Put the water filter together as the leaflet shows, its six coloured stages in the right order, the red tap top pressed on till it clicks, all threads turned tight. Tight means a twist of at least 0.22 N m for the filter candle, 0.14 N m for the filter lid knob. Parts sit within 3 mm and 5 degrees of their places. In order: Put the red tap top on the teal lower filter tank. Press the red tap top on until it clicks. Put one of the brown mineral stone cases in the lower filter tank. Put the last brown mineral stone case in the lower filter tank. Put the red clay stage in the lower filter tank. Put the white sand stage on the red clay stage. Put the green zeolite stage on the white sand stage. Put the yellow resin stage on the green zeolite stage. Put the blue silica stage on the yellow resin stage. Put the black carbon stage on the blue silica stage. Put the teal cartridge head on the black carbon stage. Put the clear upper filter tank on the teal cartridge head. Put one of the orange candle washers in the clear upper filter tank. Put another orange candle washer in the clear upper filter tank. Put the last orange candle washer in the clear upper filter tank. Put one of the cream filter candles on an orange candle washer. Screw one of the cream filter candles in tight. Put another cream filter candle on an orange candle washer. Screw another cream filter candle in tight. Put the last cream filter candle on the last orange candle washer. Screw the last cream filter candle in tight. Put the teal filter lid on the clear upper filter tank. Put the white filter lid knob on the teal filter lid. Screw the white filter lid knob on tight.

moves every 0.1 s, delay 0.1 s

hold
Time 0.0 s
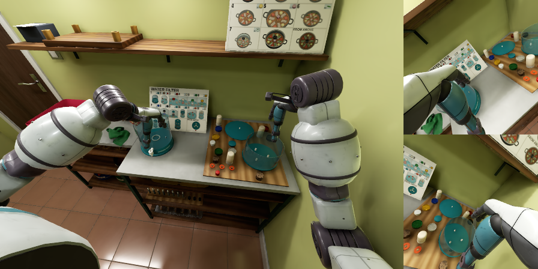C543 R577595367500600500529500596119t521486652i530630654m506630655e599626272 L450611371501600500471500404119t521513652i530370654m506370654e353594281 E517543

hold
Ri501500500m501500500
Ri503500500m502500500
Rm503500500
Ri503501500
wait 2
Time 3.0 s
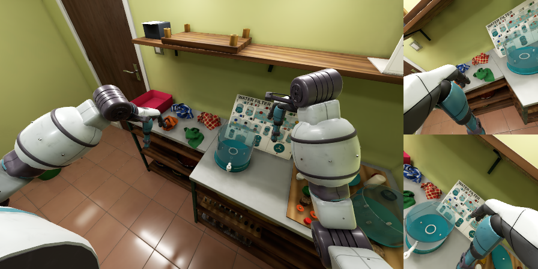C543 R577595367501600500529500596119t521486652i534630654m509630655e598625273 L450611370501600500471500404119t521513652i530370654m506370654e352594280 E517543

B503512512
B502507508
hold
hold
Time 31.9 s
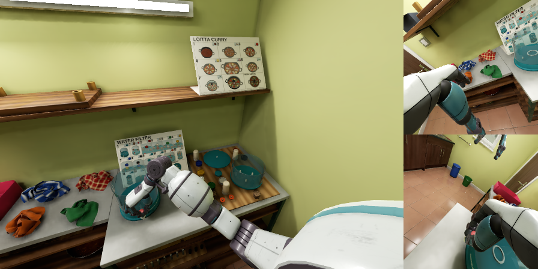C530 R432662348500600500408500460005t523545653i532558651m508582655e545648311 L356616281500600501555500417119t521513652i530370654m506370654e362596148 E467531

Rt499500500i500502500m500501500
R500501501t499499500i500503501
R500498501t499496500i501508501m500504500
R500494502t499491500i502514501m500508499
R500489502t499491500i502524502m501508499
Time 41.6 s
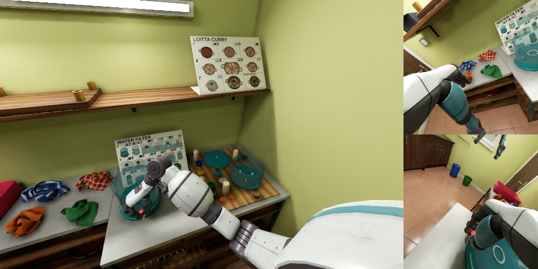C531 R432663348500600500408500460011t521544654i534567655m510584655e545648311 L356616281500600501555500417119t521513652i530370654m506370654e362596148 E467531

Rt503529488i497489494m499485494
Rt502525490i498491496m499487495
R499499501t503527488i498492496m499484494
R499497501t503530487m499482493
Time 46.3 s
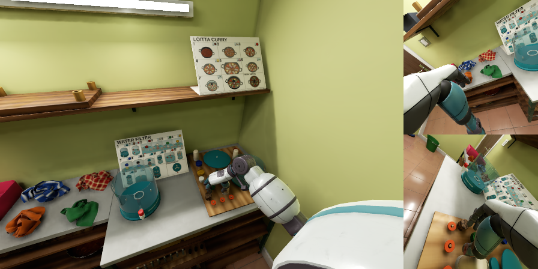C531 R521670385503598521401500513048t521524653i534592655m509592655e607645286 L356616281500600501555500417119t521513652i530370654m506370654e362596148 E467531

R482501493500506500500
R485500495500505500500
R492500497500503500500
R498500499
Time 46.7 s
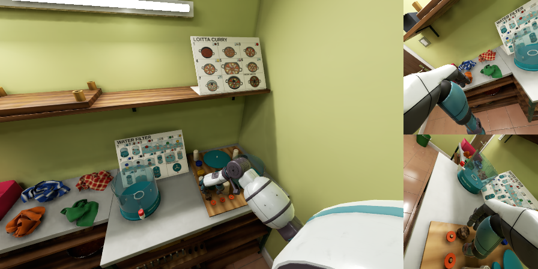C531 R515670383504598521402500521048t521524653i534592655m509592655e603647284 L356616281501600501555500417119t521513652i530370654m506370654e362596148 E467531

hold
hold
hold
hold
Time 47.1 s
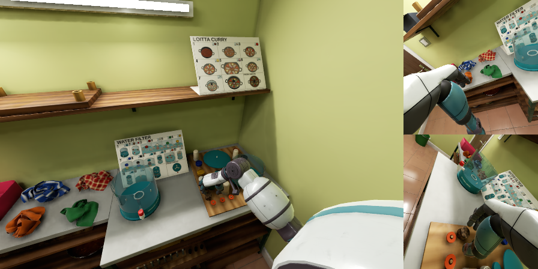C531 R515670383504598521402500521048t521524653i534592655m509592655e603647284 L356616281500600501555500417119t521513652i530370654m506370654e362596148 E467531

R494505501
R489511502
R490514502e489506498
R493515501
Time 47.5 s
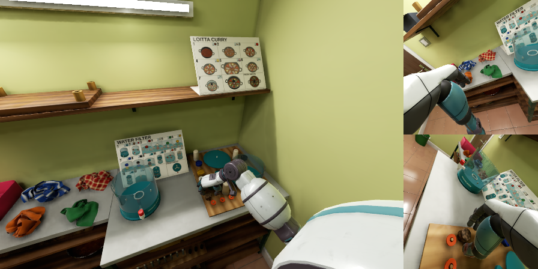C531 R511674384504598521402500520048t521524653i534592655m509592655e600649284 L356616281500600500555500417119t521513652i530370654m506370654e362596148 E467531

R497516500
R500513500
R500507500
R500503500
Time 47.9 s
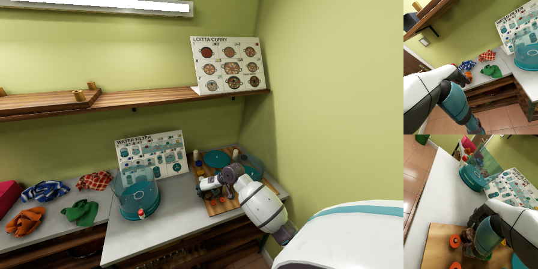C531 R511679384504598521402500520048t521524653i534592655m509592655e599650283 L356616281500600501555500417119t521513652i530370654m506370654e362597148 E467531

hold
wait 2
Rt500501500i500498500m500498500
Rt500505500i500495500m500495500
Ri500495500m500495500
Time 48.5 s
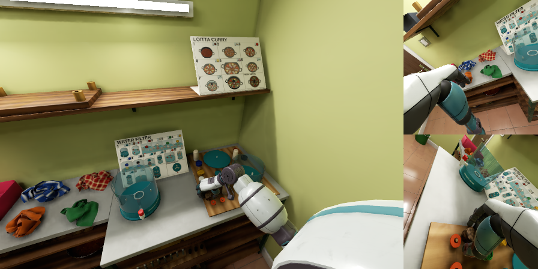C531 R511679384504598521402500520046t522524653i534591655m509591655e599650283 L356616281501600501555500417119t521513652i530370654m506370654e362597148 E467531

Rt500505500i500495500m500495500
Rt500504500i500495500m500495500
Rt500504500i500495500m500495500
Rt500504500i500495500m500495500
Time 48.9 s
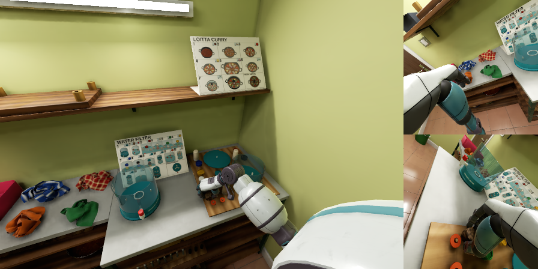C531 R511679384504598521402500520034t522530653i534585655m509585655e599650283 L356616281501600501555500417119t521513652i530370654m506370654e362597148 E467531

Rt500499500i500499500m500495500
Rt500502500i500499500m500499500
Rt500507499i499497499m500499499
Rt501512497i499495498m500498498
R500499501t501510498i499496499
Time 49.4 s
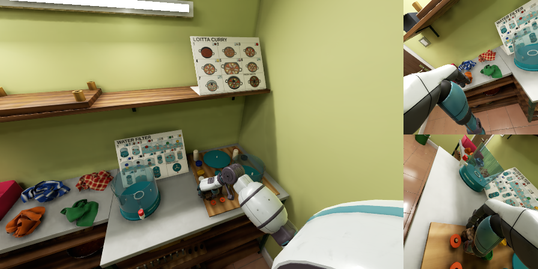C531 R511679384504598521402500520031t521531654i534583655m509582655e599650283 L356616281501600501555500417119t521513652i530370654m506370654e362597148 E467531

R499493500i500494499m500495499
R498486500m500495499
R493477500500501500500t500509498
R485469500500503500500e488501514
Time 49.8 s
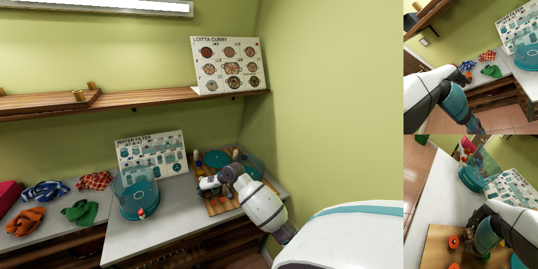C531 R510675384504598521402500521030t522532653i534582655m509581655e599649285 L356616281500600501555500417119t521513652i530370654m506370654e362597148 E467531

R472463501500505500500t501510498e476504519
R461461501500508500500t501512497m500495498e466505524
R454460502500510500500t501513497i499493498e458505526
R451463502500511500500m500494498e452504525
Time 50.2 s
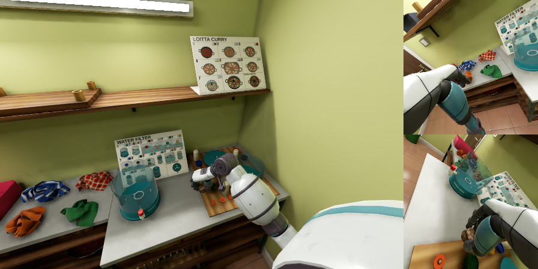C531 R497659384506598521405500530029t521532653i534582655m509582654e585651294 L356616281500600500555500417119t521513652i530370654m506370654e362596148 E467531

R449465501500513500500e446503524
R448467501500514500500e443501523
R447469501500515500500e441499521
R446469502501515500500e438495520
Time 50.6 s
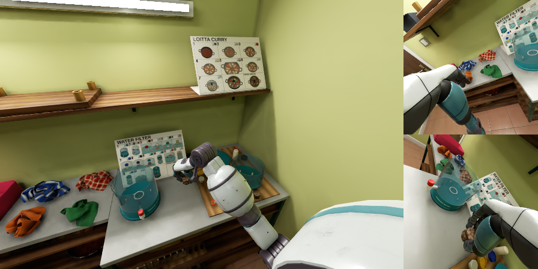C531 R475644384510598518413500549029t521532653i534582655m509581654e560652304 L356616281500600500555500417119t521513652i530370654m506370654e362596148 E467531

R444471502501515500500
R443474502500515500500
R444479501500514500500e457480526
R447488501501513500500e476475533
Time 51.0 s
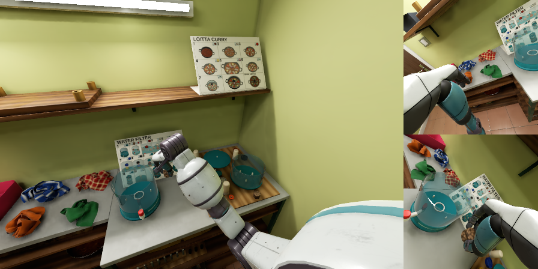C531 R450632385514598515426500568029t521532653i534582655m509581654e535646313 L356616281500600500555500417119t521513652i530370654m506370654e362596148 E467531

R457499502501510500500e484479526
R465509502500507501500e490485517
R475519501500505501500e495494506
R484526501e498503496
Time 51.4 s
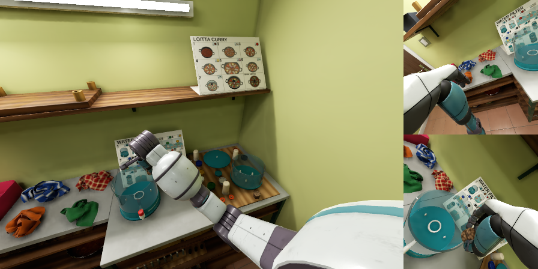C531 R432632386517598513437500578029t521532653i534582655m509581654e529638322 L356616281500600500555500417119t521513652i530370654m506370654e362596148 E467531

R491528499500501501500e502508491
R496521500t502512497
R500511500
R501505500
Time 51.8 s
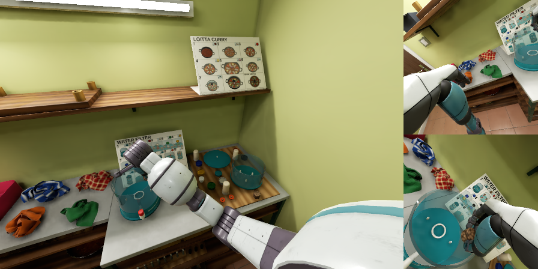C531 R428642386517598513439500579029t522532653i534582655m509581654e530641319 L356616281500600501555500417119t521513652i530370654m506370654e362596148 E467531

hold
hold
hold
hold
hold
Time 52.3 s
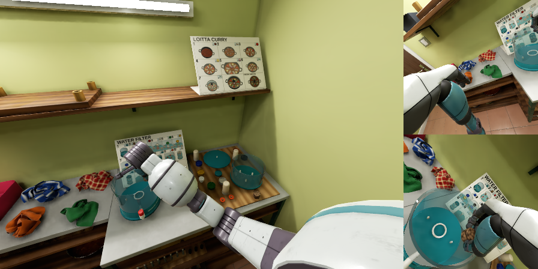C531 R428642386516598513438499579029t522532653i534582655m509581654e530641319 L356616281501600501555500417119t521513652i530370654m506370654e362596148 E467531

R500513500
R500527500
R501539500
R500540501
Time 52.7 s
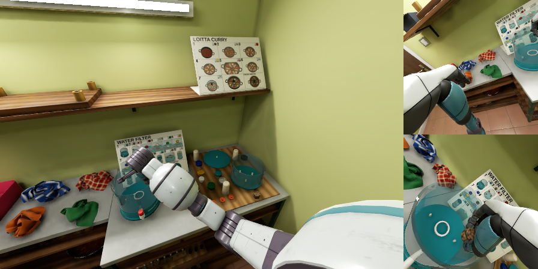C531 R428652386516598513438500579029t522532653i534582655m509581654e532644316 L356616281501600501555500417119t521513652i530370654m506370654e362597148 E467531

R500534500
R500524500
R500515500
R500511500
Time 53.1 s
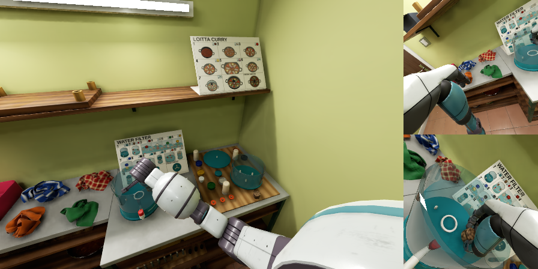C531 R428664386516598513438500579029t522532653i534582655m509581654e535647312 L356616281500600501555500417119t521513652i530370654m506370654e362596148 E467531

R500509500
R500509499
R500505500
R500501500
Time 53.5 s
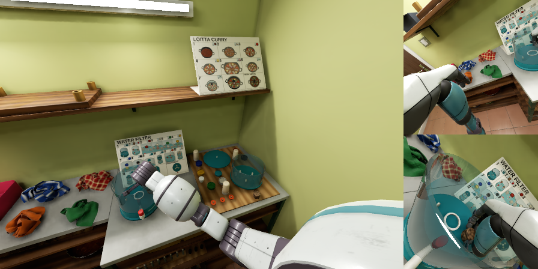C531 R428668386516598513438500579029t522532653i534582654m509581654e535647311 L356616281501600500555500417119t521513652i530370654m506370654e362596148 E467531

hold
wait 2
R500500500500499500500t501507499i499497499m500497499
Rt500501500i500499500m500499500
Rt500499500i500501500m500501500
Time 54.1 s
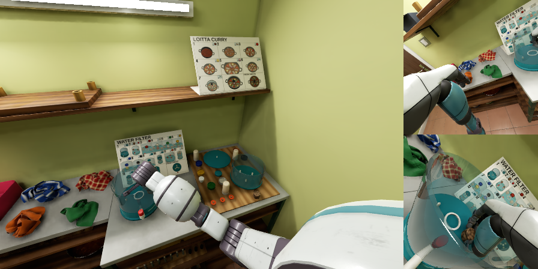C531 R428668386516598514438499578030t522531653i534582654m509581654e536647311 L356616281501600501555500417119t521513652i530370654m506370654e362596148 E467531

hold
Rt500499500i500501500m500501500
Ri500501500m500502500
R501497500t500495500i500506500m500506500
R501492499t500493500i500509500m500510500
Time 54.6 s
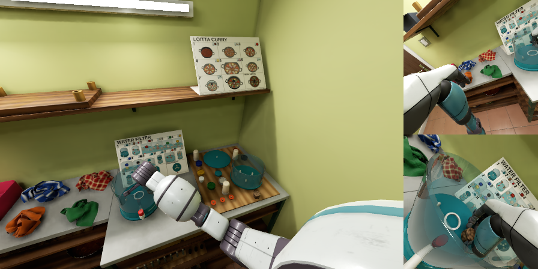C531 R428667386516598513438500578034t522529653i534584655m509583655e536647311 L356616281501600501555500417119t521513652i530370654m506370654e362596148 E467531

R500484499500501500500t500494500i499507500m500508500
R500475500t500498500
R500462500
R500451500e490487518
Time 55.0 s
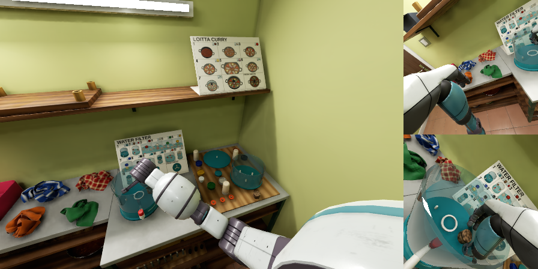C531 R429659386516598513438499579049t522523653i534592655m509592655e534645314 L356616281501600501555500417119t521513652i530370654m506370654e362596148 E467531

R502446499
R507449498500501500500
R515456496499503500500
R526465493498506500500
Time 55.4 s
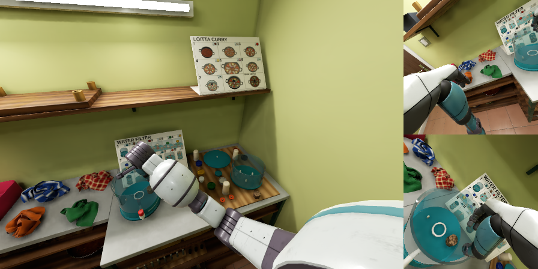C531 R431636385515598514439499579048t522524653i533592655m509592655e531640320 L356616281501600501555500417119t521513652i530370654m506370654e362596148 E467531

R541476490498509502500t499500500
R553484488498512503500
R561494486498516503500
R565502486498519503500
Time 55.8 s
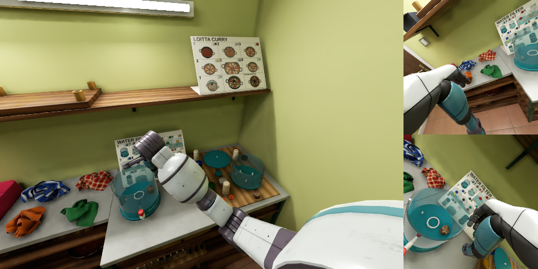C531 R450627380513599509452498588048t522524653i533592655m509592655e541644316 L356616281501600501555500417119t521513652i530370654m506370654e362596148 E467531

R566509488497521503500
R566511491497521504500
R567513493498522504500
R567515494499523505500e539514468
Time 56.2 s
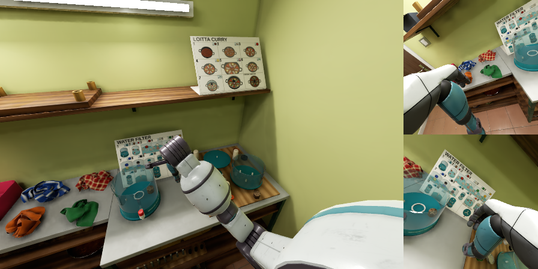C531 R478630375507600502480499598048t521524653i533592655m509592655e557652304 L356616281501600501555500417119t521513652i530370654m506370654e362596148 E467531

R567515496500524505500e537512465
R568515498500524505500e533511463
R567515499501524505500e529509462
R567516501501524504500e526508462
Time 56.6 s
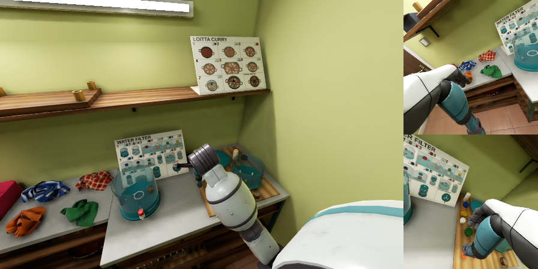C531 R507636374497600501516500599048t521524653i533592655m509592655e571657287 L356616281501600501555500417119t521513652i530370654m506370654e362596148 E467531

R567515503502524504500e523506464
R567515504502523504500e520504464
R567517506502522504500e516504466
R566515508503521503500e513502471
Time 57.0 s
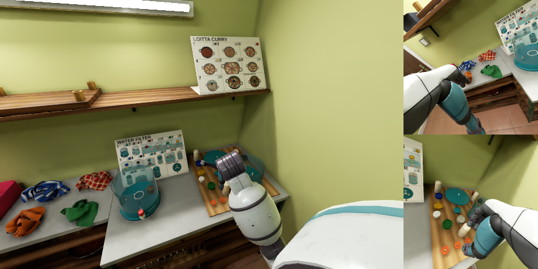C531 R535642375490599505548501588048t521524653i533592655m509592655e579660272 L356616281501600501555500417119t521513652i530370654m506370654e362596148 E467531

R566516510503520502500e512502474
R564514511504519502500e510500479
R559514512503516502500e509500484
R552513511503512501500e508499489
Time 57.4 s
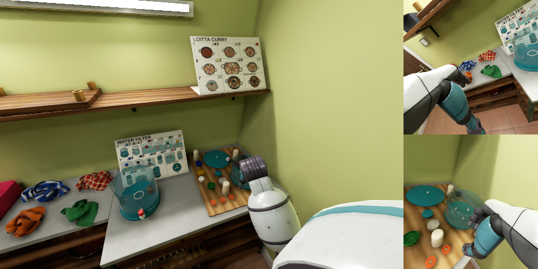C531 R563649380486598513571501571048t521524653i533592655m509592655e584660264 L356616281501600501555500417119t521513652i530370654m506370654e362596148 E467531

R539509510502509500500e507499493
R526507507502506499500
R513504504501503499500
hold
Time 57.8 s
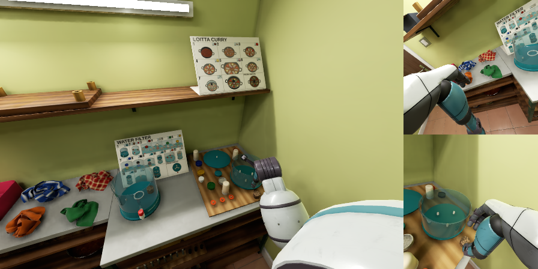C531 R577652384487598516578500562048t521524653i533592655m509592655e585660262 L355616281500600501555500417119t521513652i530370654m506370654e362597148 E467531

hold
hold
R501500500
hold
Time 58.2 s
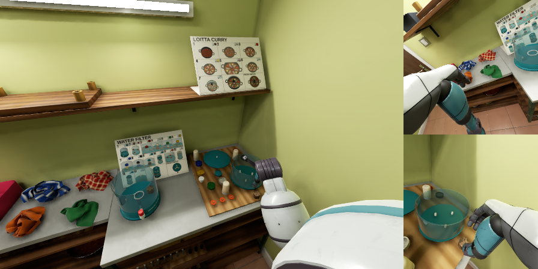C531 R578652384487598517579500562048t521524653i533592655m509592655e586660262 L356616281501600501555500417119t521513652i530370654m506370654e362597148 E467531

hold
hold
R501510501
R503522503
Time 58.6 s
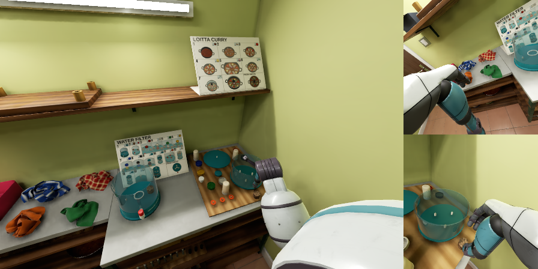C531 R578654384487598517579500562048t521524653i533592655m509592655e585660261 L355616281500600501555500417119t521513652i530370654m506370654e362597148 E467531

R505533504
R505539504e499502482
R505541503e500502482
R505537503e499502485
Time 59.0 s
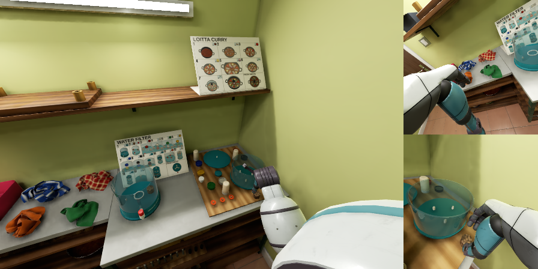C531 R580670386487598516578500562048t521524653i533592655m509592655e585660254 L356616281501600501555500417119t521513652i530370654m506370654e362596148 E467531

R503529502
R501520500
R500511500
hold
